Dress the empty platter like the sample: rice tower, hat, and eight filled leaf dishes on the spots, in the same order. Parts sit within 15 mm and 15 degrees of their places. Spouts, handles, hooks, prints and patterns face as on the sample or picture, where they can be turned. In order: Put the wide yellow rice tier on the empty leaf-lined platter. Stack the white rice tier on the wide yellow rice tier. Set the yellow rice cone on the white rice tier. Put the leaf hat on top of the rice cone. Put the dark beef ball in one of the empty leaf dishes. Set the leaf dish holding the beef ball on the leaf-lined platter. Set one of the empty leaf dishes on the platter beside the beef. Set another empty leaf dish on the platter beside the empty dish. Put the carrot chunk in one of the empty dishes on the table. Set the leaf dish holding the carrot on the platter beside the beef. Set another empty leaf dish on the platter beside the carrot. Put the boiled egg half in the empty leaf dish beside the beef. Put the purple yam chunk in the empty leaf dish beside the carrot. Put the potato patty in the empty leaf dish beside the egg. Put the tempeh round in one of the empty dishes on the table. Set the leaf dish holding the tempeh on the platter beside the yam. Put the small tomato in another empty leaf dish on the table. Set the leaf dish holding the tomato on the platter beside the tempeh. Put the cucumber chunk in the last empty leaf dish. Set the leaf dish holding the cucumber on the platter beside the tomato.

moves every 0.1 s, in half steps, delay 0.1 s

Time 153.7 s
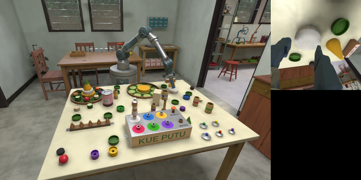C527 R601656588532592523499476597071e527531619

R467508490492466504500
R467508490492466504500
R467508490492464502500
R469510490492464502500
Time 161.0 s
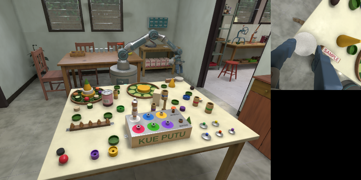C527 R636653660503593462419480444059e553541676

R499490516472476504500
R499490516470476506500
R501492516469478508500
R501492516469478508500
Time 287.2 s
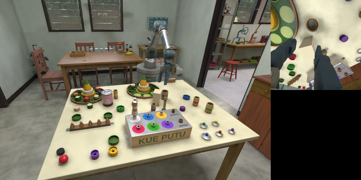C527 R570634530492598484564492423058e561518623

R572534426496494504500
R574536426494494504500
R572538428494494504500
R570542428494494504500
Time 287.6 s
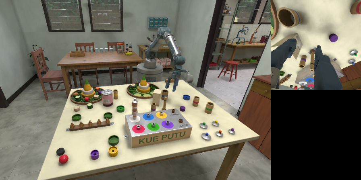C527 R586641514490598481567492426058e570532611

R568546428
R566550430496496502500
R564554436496494504500
R551560449
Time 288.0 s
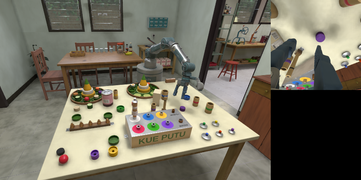C527 R601652499488597479569493428058e579553600

R536560462494496502500
R517546479
R506530492
hold
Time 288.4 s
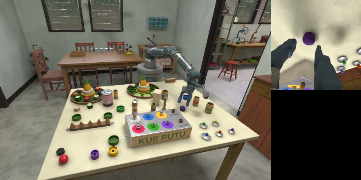C527 R608663492487596477571493430058e585573594

R498502502
hold
R496498504
hold
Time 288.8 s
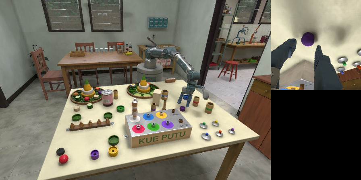C527 R608664492487596476571492430058e585575594

hold
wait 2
R496496504
R494496506
hold
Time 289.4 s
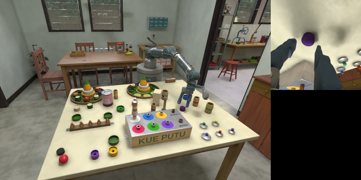C527 R608664492487596476571492430058e585575594

hold
hold
R498506504502500500500
R498518506
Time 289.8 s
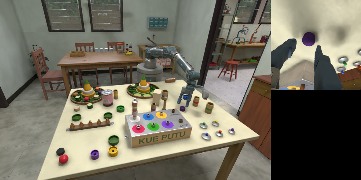C527 R607664492487596476571492430058e585574594

R498530506
R498534506
R496526508
R494516508
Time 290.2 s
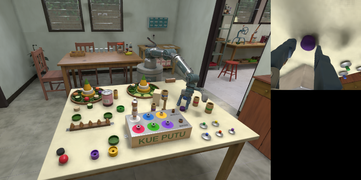C527 R607671492487597477571493430058e585578593

R494504508
hold
hold
R498496504500500500484
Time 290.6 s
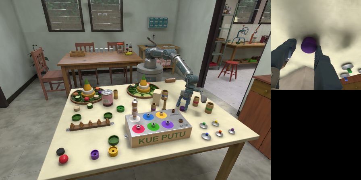C527 R607673493487596477571493430058e585578593

hold
R498498504
hold
hold
hold
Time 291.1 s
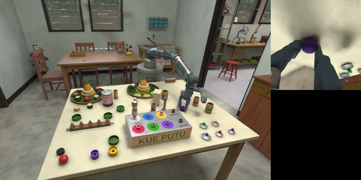C527 R607673493487596477571493430043e585578593

R496486506
R493474510500502500500
R487452523500506500500
R478438541500512500500
R467426558500518500500
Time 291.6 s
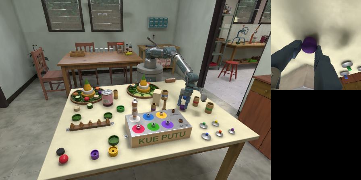C527 R605667496486597478569493428043e584566596

R458426574500522500500
R453432583500524500500
R451438589500526500500
R447448591502528500500
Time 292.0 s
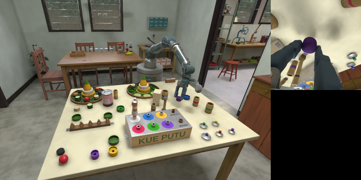C527 R598654509484596479559492420043e581548603

R447454593502530500500
R444464597502530500500
R444468599502530502500
R442476601502530502500
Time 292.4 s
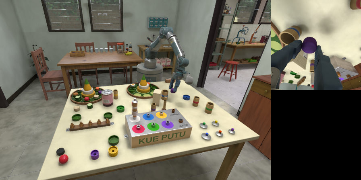C527 R586644530480596483539492408043e574526618

R444482601502530500500
R444490603502532500500
R442496601502532500500
R442506601502530502500
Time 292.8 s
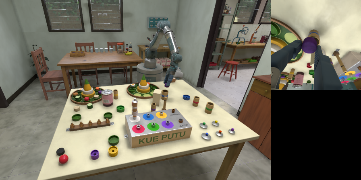C527 R576641548477596487521492403043e570517627

R444512601502530500500
R444520599502530500500
R444526599502530500500
R448538595502530502500
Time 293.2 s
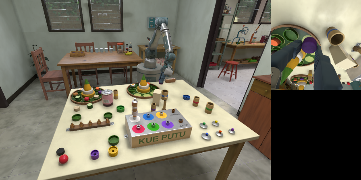C527 R565644569475596492500492400043e565510635

R453544589502528502500
R460550576502522500500
R466548562502518500500
R478540541502512500500
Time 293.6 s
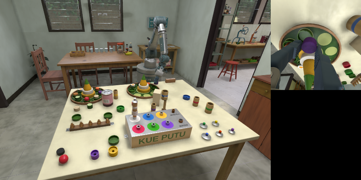C527 R555653586473596498481493402043e563509637

R489528521
R498512508
R500502504
hold
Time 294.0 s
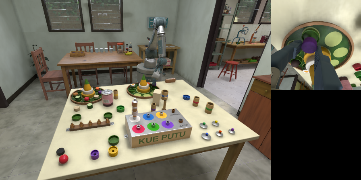C527 R552659592473596500475493403043e562511633

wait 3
R500498500
R500500500
hold
hold
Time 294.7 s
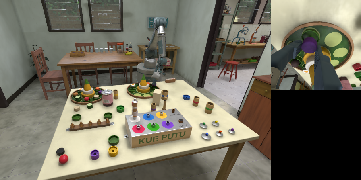C527 R552660592473596500475493403043e562511633

hold
R502508502
R502518502498502500500
R502528502
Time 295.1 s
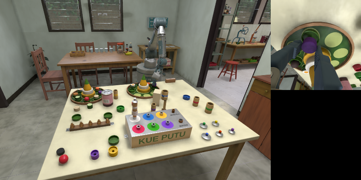C527 R553661592473596500475493403043e562512632

R500530502
R500526504
R500518502500500500505
R500510502
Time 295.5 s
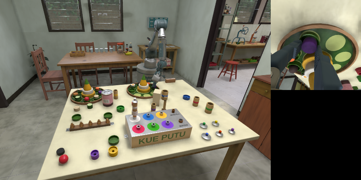C527 R553667592473596500475493404043e563516627

hold
hold
hold
hold
R498486502
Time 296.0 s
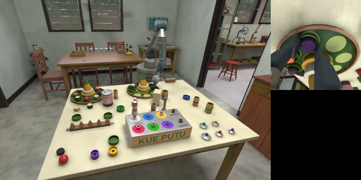C527 R553668592473596500475493404048e564517626

R502476500500498500500
R515466489498492500500
R533462476498486498500
R556460461500476496500
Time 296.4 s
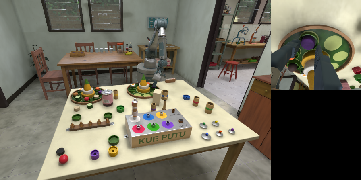C527 R555663590473596498478492403048e564514629

R575462448500468494500
R585468443498462494500
R588470439496462496500
R588474441496462496500
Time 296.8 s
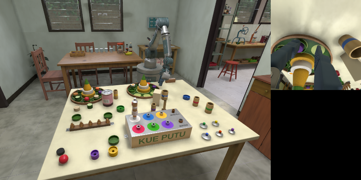C527 R570656579477597492501492400048e569512633

R588476439496462496500
R586478439496460496500
R586480441496460498515
R586482441494462498500
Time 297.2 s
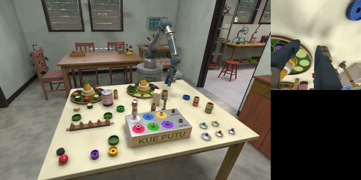C527 R589652566482597485529490405048e575514632

R586482441494462498500
R586482439494462500500
R586484439492462500500
R586486439492462500500
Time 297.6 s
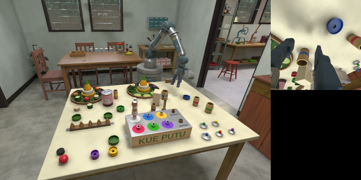C527 R607649553487597477554488417063e582519629

R584486441492462502500
R586486441492462502500
R586488441490462501500
R586488439490462503500
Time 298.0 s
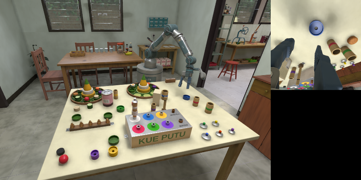C527 R625647540493595470574485435063e589525625

R584490439490462505500
R586492441490464505500
R586496441488464505500
R586498441488464505500
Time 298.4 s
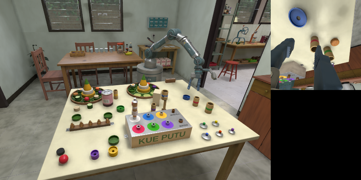C527 R644646527498593463590485458063e597535620

R586500441488464505500
R584506439486464507500
R584514441486464507500
R579528444486466507500
